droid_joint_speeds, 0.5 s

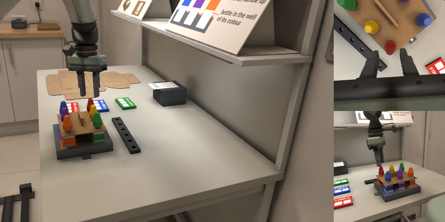R joints 21 43 71 116 -51 64 -158, 418 216 140, 0 -10 -100, -80 60 -6, 37. Torso joints 526. Base. Camera 292 -695 465, 37 84 -39, 92 -38 5

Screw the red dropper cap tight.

[0.12, 0.28, 0.08, 0.12, -0.32, -0.12, -0.28, 0.66, -0.001, 0.000, 0.000, 0.000]
